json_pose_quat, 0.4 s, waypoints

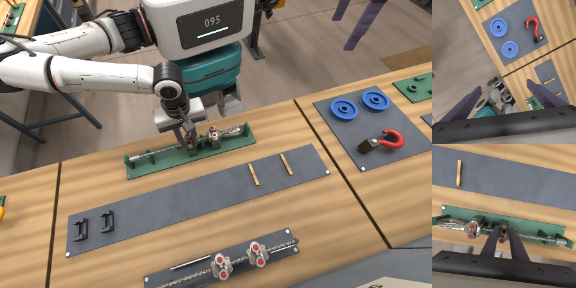R 345 -190 91, 0 0 -100, -11 -99 0, 28. L 326 327 300, 0 0 -100, 88 -47 0, 128. Base. Camera 683 -216 646, -46 16 -87, 42 91 -5
{"right": {"position": [0.345, -0.190, 0.091], "rotation": [0.002, 0.999, -0.054, 0.001], "gripper": 0.028}, "left": {"position": [0.326, 0.327, 0.300], "rotation": [0.001, 0.858, 0.514, -0.002], "gripper": 0.128}, "base": [0.000, 0.000, 0.000]}

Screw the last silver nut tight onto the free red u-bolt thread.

{"right": {"position": [0.344, -0.189, 0.091], "rotation": [0.001, 0.982, 0.190, 0.001], "gripper": 0.012}, "left": {"position": [0.327, 0.327, 0.300]}}
